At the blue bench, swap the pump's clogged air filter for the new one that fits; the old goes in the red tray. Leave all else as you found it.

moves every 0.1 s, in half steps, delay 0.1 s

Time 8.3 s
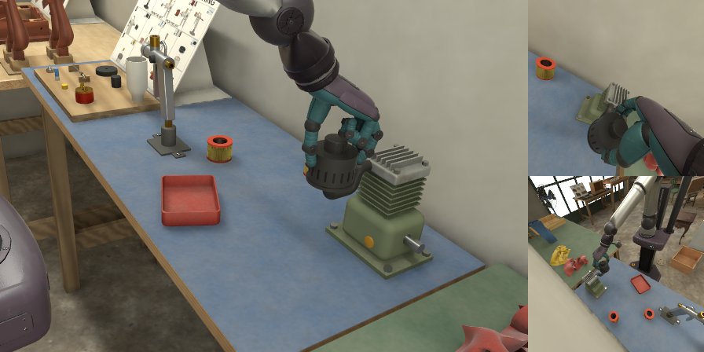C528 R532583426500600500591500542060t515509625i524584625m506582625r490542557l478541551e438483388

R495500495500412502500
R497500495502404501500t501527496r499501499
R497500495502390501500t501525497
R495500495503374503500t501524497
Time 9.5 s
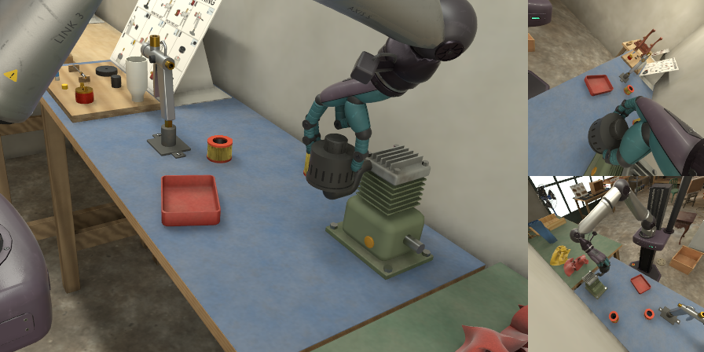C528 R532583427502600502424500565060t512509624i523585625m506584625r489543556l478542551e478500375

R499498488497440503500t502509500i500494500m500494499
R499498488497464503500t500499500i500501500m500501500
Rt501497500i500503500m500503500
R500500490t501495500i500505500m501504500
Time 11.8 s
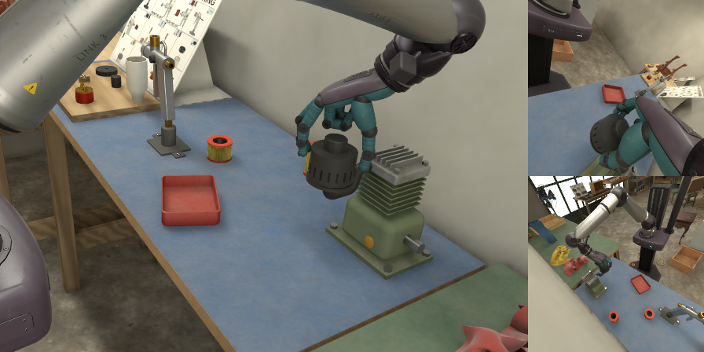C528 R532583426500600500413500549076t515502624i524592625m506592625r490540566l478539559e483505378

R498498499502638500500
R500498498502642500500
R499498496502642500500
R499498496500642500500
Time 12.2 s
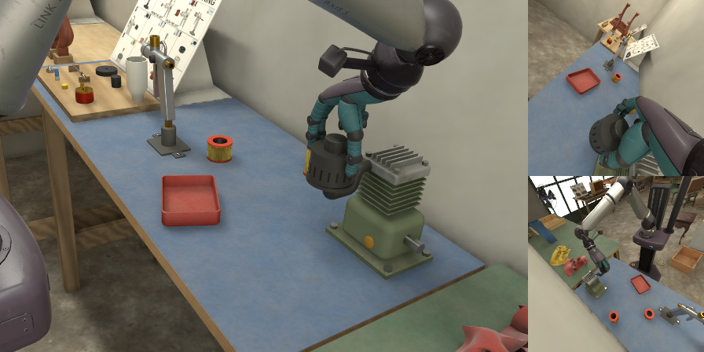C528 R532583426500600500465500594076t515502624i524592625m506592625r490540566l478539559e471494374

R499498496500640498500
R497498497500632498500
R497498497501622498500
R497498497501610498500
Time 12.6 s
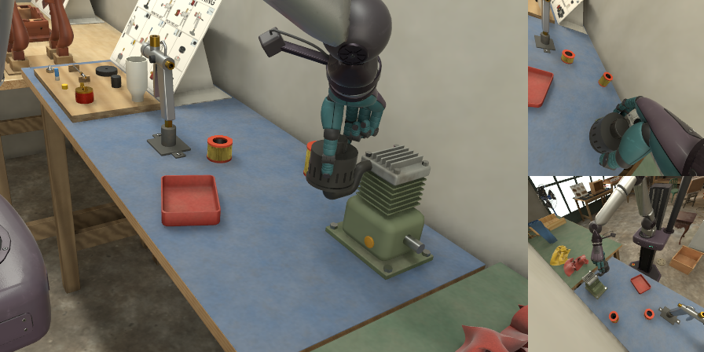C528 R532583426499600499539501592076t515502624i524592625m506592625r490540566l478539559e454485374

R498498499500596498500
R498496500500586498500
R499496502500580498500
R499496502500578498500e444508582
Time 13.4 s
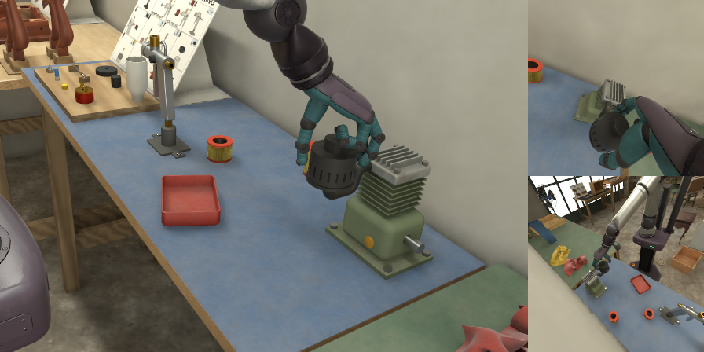C528 R532584426499600501599501517076t515502624i524592625m506592625r490540566l478539559e435484395

R500494498498622499500
R500492500497634497500
R500494500497640497500
R498496500498642499500
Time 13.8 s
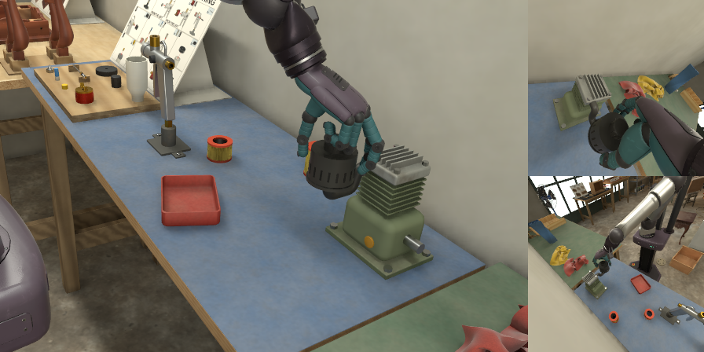C528 R532584426499600501590502457076t515502624i524592625m506592625r490540566l478539559e427495417

R498498500498642500500
R498500500498642500500
R498500500499634502500
R498500499497610503500
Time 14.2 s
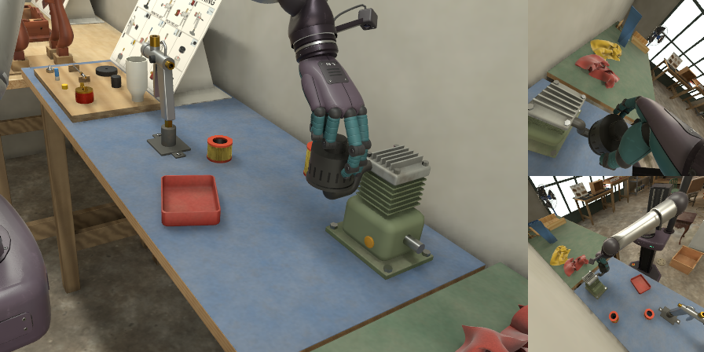C528 R532583426501600501535501406076t515502624i524592625m506592625r490540566l478539559e434512433

R498500499499582502500t500508500i500492500m500492500
R497500497499552502500t500511500i500488500m500488500
R495500497500530502500t500511500i500489500m500489500
R497500497t501503500i500501500m500501499
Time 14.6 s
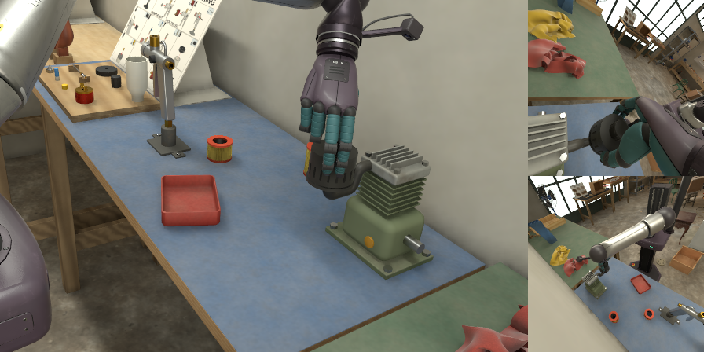C528 R532583426501600500484500401064t514506624i524585625m506586626r490540566l478539559e447521436

Rt502515500i499497500m500497499r500501498l501500498
Rt502527497i498491500m500491498r500500497
Rt502530496i499488499m500488498l501501497
Rt502532494i499484498m500485497r500500497
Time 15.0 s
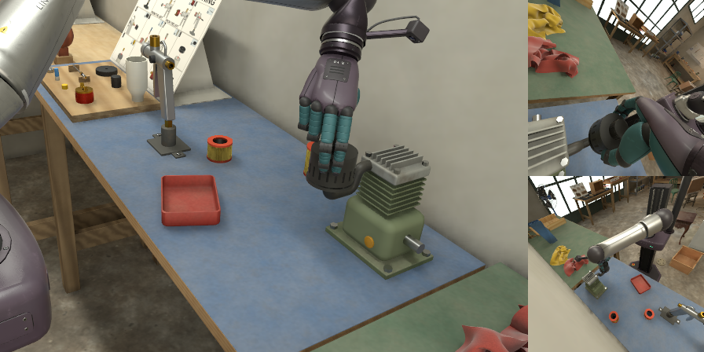C528 R532583426500600500478500402061t515508625i524584626m506584625r490541564l479539558e449522436

Rr500500497l501500498
R499498496500496500500l500500498
R499498496500480500500r500500497l500500498
R499498496500456500500l500500498
R501498496500422500500e430464499
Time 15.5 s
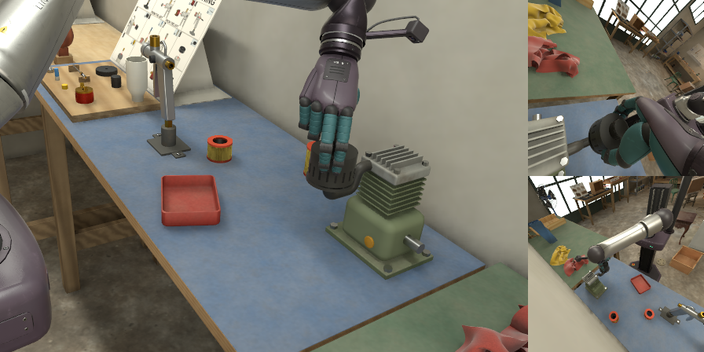C528 R532583426500600500480500402060t515509624i524584625m507583625r490540561l479540554e448522436

R501498496500392500500t501530496i498486499m499487498r500501497l500501498
R499498496500370500500
R499498496500362500500t502528496i499487499m500488498
R499498496500358498500r500501499l500501499
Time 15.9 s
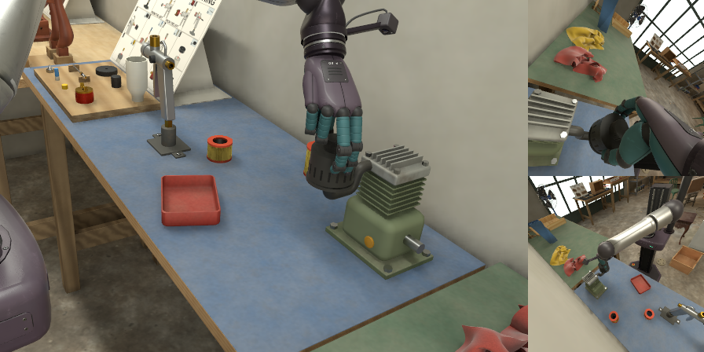C528 R532583426500600501529501404060t515508624i523583625m506583625r490541557l479541552e436514434

R499500496500358498500t501528496
R499500496500358498500t501530496m500488498r500501499
R497500497500362498500
R497500497500378498500
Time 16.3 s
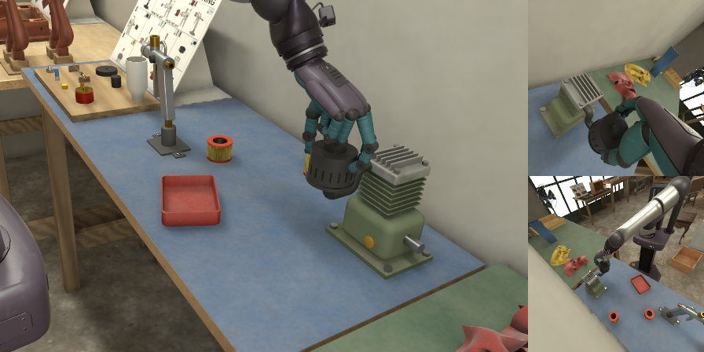C528 R532583426499600500588501452060t515508625i524583625m506583625r490542556l478542551e427497419

R498500499501392498500
R498500499502404500500t499531495i498485499m500486498r499501500e557452371
R497500497502414500500m500486497
R497500497502422500500i499484498m500485497
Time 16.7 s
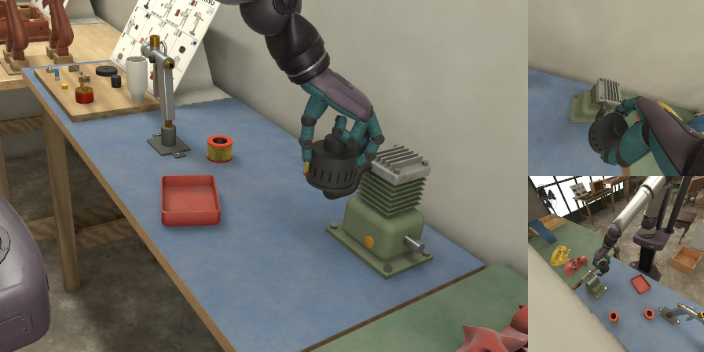C528 R532583426499600499599501513060t515509625i524584625m506584625r490542556l478542551e434485397

R497500497502426500500
R497500497502428500500
R497500497500418502500e557504430
R497500497502408501500
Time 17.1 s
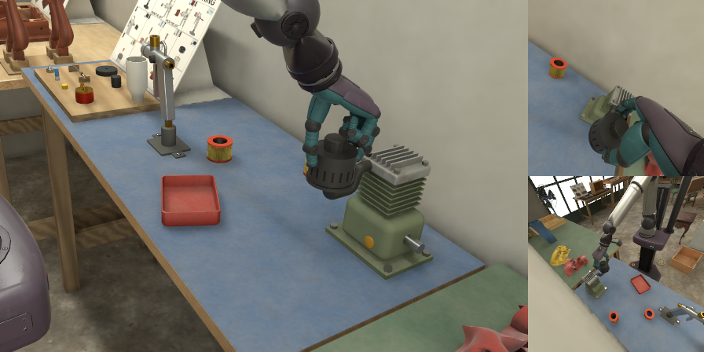C528 R532583426500600499585500552060t514509625i525584625m506584625r490543556l478542551e442482381

R497500497502396501500
R499500496504382501500
R499500496502370501500t503529495i498484499
R499500496503362503500
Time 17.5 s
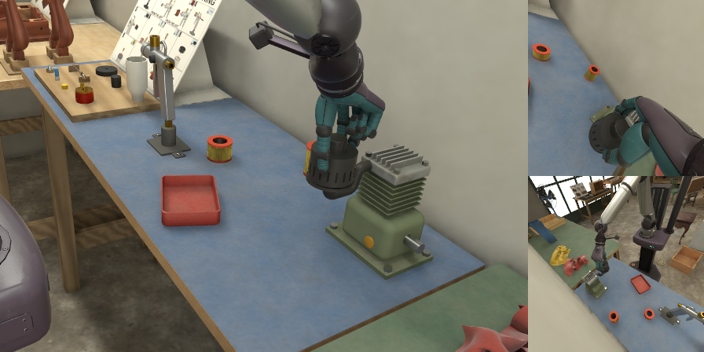C528 R532583426501600498547501588060t513510624i525584625m506585625r490543556l478542551e452484373

R497500497503358503500
R497500497503356503500
R497500497501356504500
R497500497500358502500e599584535
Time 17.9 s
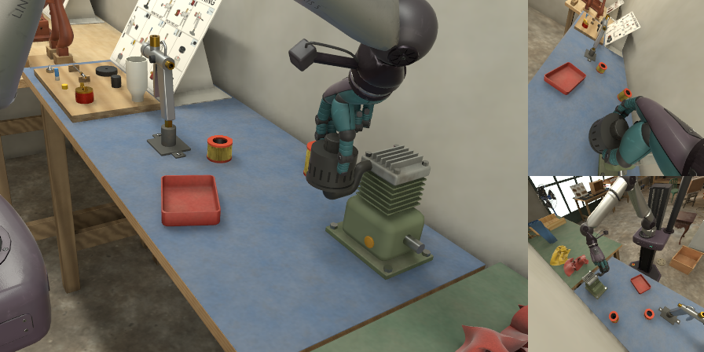C528 R532583426501600500473501596060t513509624i524584625m506584625r490543556l478542551e469493370

R497500497499368502500t503531495
R497498495499392502500
R497498495499422502500t502519498i499490499m500491498
R497498495499452502500t500503500i500498500m500498500
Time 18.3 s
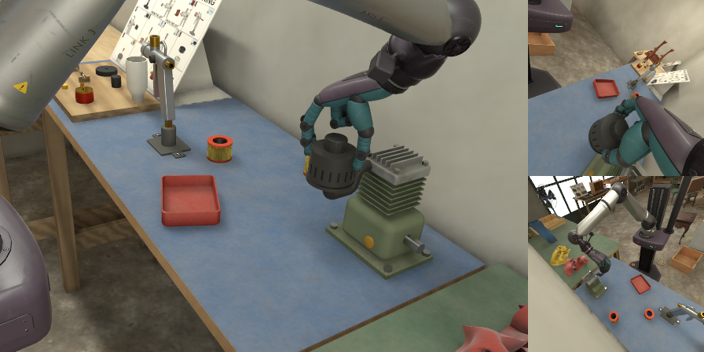C528 R532583426501600501416501555060t513509624i524584625m506584625r490543556l478542551e482504375

R499498496499472502500t500498500i500502500m500502500
R499498496t500497500i500504500m500504500
Rt501493500i500508500m500508500r500499501l500499501
Rt502493500m500508500r500498504l501498503
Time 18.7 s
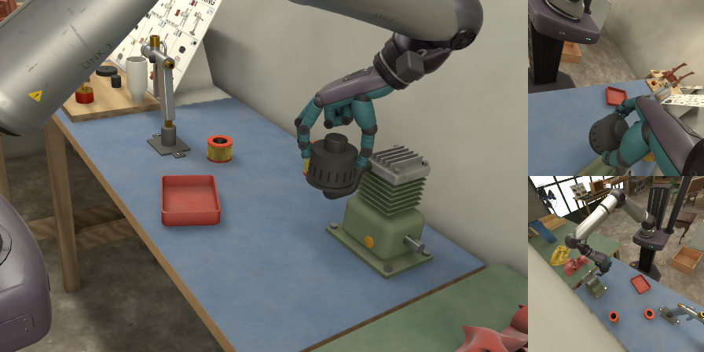C528 R532583426500600500406500535065t513506624i524586625m506586625r490543556l478542551e485508378

Rt502496500i500504500m500504500r500499503l501498505
Rt501500500r500499507
hold
R498500499500506500500l500500502
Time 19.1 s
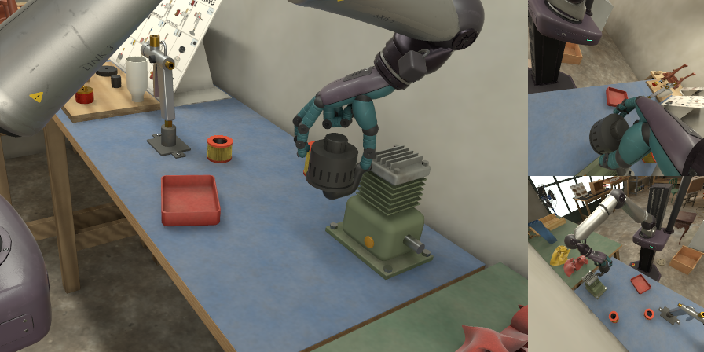C528 R532583426500600500406500534077t515501624i524592625m506593625r490541561l479539555e486508378

R498500499500522500500r500500502l500500502
R498498499500546500500r500500502
R498498499500582500500l500500502
R498498499500610500500
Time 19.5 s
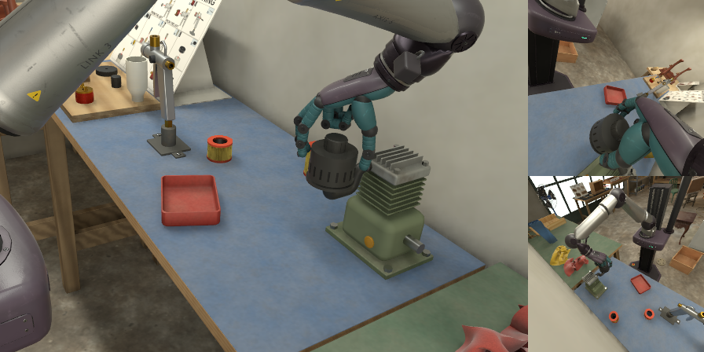C528 R532583426500600500410500543076t514501624i524592625m506592625r490540565l478539558e485507377

R500498498500630500500
R500498498502640500500l501500501
R500498498501642498500
R499498496501644498500
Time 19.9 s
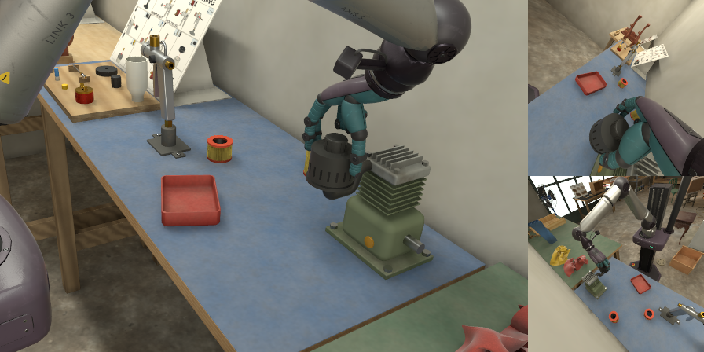C528 R532583426500600499452500588076t515501624i524592625m506592625r490540566l478539559e475497371

R497498497500644498500
R497498497500640500500
R497498497502630500500
R499498496501620498500
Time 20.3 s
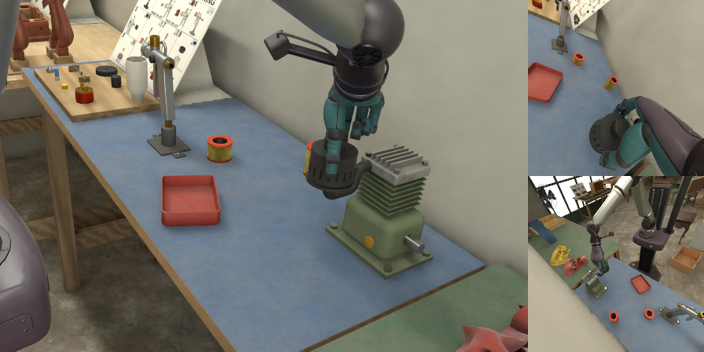C528 R532583426499600499528501596076t515501624i524592625m506592625r490540566l479539560e458486371

R499496496501606498500
R500496498499592496500
R498494500499582496500
R499496502500578498500
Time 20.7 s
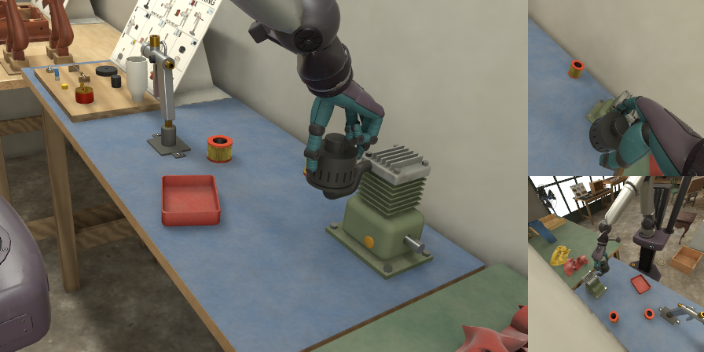C528 R532583426499600500578501563076t515501624i524592625m506592625r490540566l479539560e445482377

R499496502500578498500e446506583
R500496500500578498500
R500496500500580498500
R501496498499590496500
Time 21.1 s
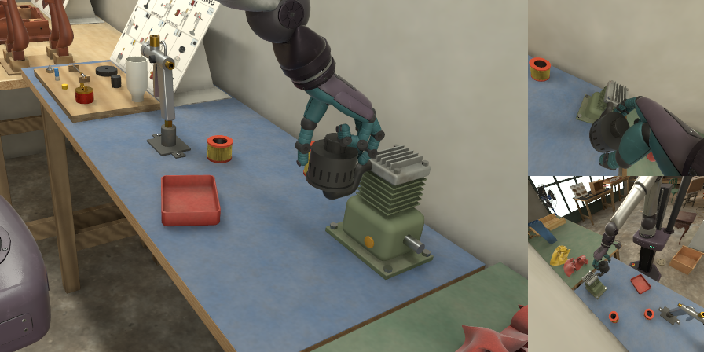C528 R531584426498600500597502525076t515501624i524592625m506592625r490540566l479539560e437483390

R500494498497608497500
R500494498497624497500
R500492500497636497500
R500494500498640499500
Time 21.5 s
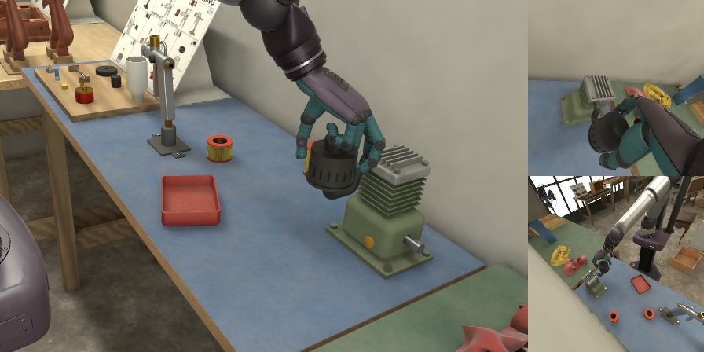C528 R532584426499600501596501471076t515501624i524592625m506592625r490540566l479539560e430490409

R498496500498642499500
R498498500498642500500
R498500500498642500500
R498500500499630502500
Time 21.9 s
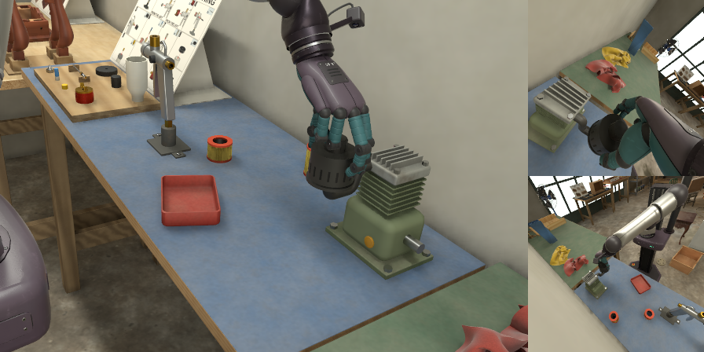C528 R532583426501600501549500413076t514501624i524592625m506592625r490540566l479539560e433506429

R498502499499604502500
R498500499499574504500t500510500i500490500m501489500
R497500497500546502500t500512500i500488500m501488500
R498500499500526502500t500511500i500489500m500489500
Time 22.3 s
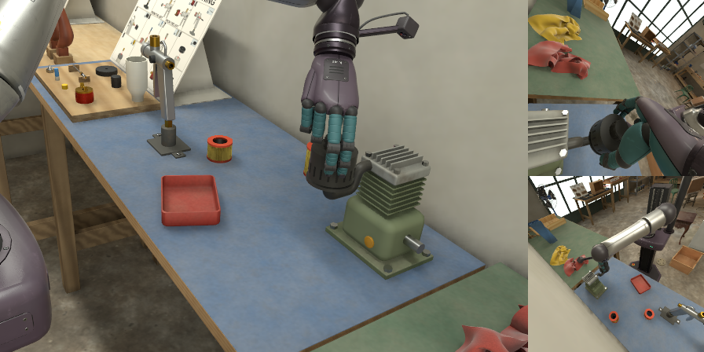C528 R532583426501600500489500401072t515503625i524590626m506590625r490540566l479539560e446518434

Rt501504500i500501500m500501500
Rt502517499i499497500m499496499r500500497l500500498
Rt503528497i499491500m499490498
Rt502529496i499488499m499488497r500500497l501500497
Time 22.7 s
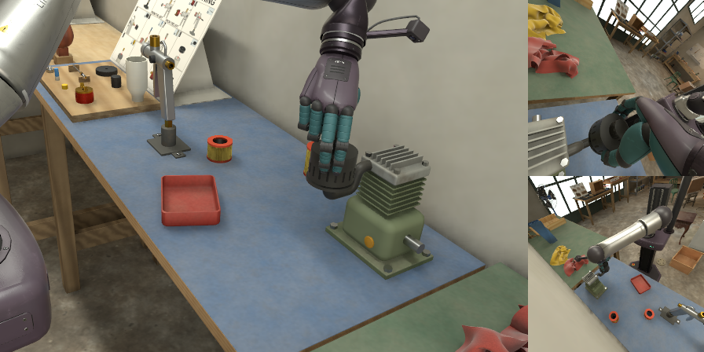C528 R532583426500600500478500402063t514507624i524585626m506585625r490540566l479539559e450520434

Rt502532495i499483498m500483497r500500497l501501497
Rr500500497
R499498494500492500500m500484497r500500497l500500498
R499498496500478500500m500485497r500500497l500500498
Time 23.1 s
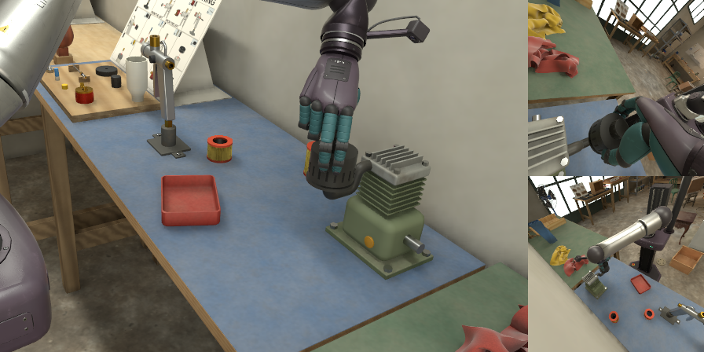C528 R532583426500600500478500403060t514508625i524583625m506583625r490540562l479540556e450520434

R499498496500450500500t502533494l500500498
R499498496500416500500r500501497l500501498
R499498496500386500500
R499498496500368500500
